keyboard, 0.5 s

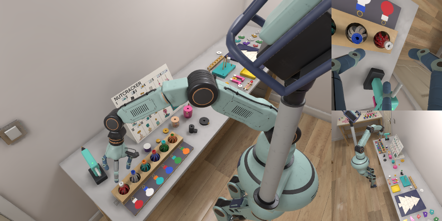R -263 821 475, -13 93 -34, -76 -31 -57, 88, tips 0 -52 147, 45 26 147, -45 26 147. Base. Camera 970, -4 70 71, 100 6 0

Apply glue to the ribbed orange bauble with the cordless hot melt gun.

> a36 f3 w39 k20 e18 j4
